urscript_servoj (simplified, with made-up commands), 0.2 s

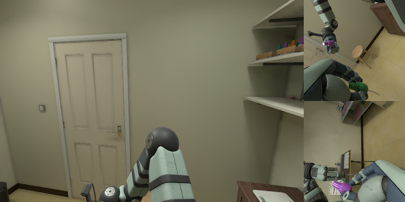R joints 157 43 -31 124 -71 -56 51, 311 -192 510, -47 82 32, 53 55 -64, 8, tips 14 24 104, 13 51 106, 5 38 53, -8 36 47. L joints 126 35 95 133 49 -22 -55, 293 -15 474, 0 1 -100, -9 100 1, 15, tips 12 -23 105, 19 -51 106, 5 -50 105, -8 -36 47. Torso joints 836. Base. Head -70 10. Camera 86 -93 890, 34 -92 -18, -94 -34 0
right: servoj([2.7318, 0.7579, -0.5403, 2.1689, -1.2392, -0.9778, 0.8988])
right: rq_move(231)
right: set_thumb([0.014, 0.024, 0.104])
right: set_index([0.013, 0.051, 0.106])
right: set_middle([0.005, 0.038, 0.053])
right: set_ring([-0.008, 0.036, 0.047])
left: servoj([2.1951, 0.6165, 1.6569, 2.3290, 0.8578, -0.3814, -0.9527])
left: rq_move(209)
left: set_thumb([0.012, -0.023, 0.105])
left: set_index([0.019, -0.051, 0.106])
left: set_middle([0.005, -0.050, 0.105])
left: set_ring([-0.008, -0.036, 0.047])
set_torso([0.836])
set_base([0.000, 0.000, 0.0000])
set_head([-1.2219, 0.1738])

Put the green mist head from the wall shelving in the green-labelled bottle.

right: servoj([2.7354, 0.7516, -0.5441, 2.1773, -1.2380, -0.9744, 0.8931])
right: rq_move(255)
right: set_thumb([0.016, 0.040, 0.099])
right: set_index([0.015, 0.036, 0.100])
right: set_middle([0.005, 0.038, 0.052])
right: set_ring([-0.008, 0.036, 0.046])
left: servoj([2.1962, 0.6235, 1.6596, 2.3361, 0.8572, -0.3823, -0.9499])
left: rq_move(255)
left: set_thumb([0.014, -0.036, 0.101])
left: set_index([0.018, -0.042, 0.103])
left: set_middle([0.005, -0.044, 0.103])
left: set_ring([-0.008, -0.035, 0.047])
set_base([0.004, 0.049, 0.0580])
set_head([-1.2195, 0.1749])
